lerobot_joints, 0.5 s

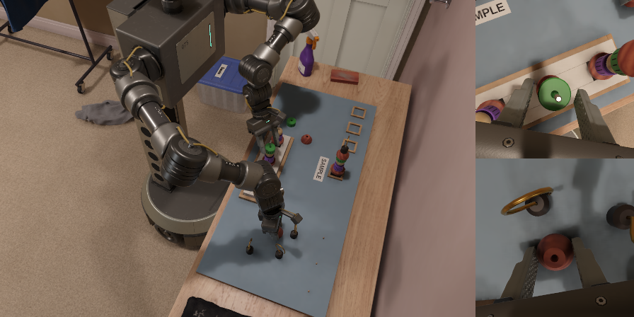R joints 97 33 -124 82 -51 3 -54, 631 -307 31, 20 6 -98, 26 -97 0, 41. L joints 109 -10 -110 105 -63 -13 0, 477 -89 142, 38 -18 -91, -42 -91 0, 49. Torso joints 749. Camera 825 -878 1236, -31 51 -81, 86 52 0
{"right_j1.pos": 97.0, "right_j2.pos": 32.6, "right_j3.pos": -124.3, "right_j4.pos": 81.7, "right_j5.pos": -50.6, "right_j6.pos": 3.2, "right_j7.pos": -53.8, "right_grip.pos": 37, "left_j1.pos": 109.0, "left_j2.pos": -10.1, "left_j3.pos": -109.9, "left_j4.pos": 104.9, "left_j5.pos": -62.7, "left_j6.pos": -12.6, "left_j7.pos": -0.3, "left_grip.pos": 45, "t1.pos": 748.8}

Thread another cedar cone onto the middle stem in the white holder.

{"right_j1.pos": 103.4, "right_j2.pos": 29.0, "right_j3.pos": -122.0, "right_j4.pos": 90.2, "right_j5.pos": -56.0, "right_j6.pos": 3.1, "right_j7.pos": -43.4, "right_grip.pos": 31, "left_j1.pos": 111.7, "left_j2.pos": -8.0, "left_j3.pos": -110.2, "left_j4.pos": 120.1, "left_j5.pos": -66.8, "left_j6.pos": -16.3, "left_j7.pos": 17.3, "left_grip.pos": 45, "t1.pos": 748.8}
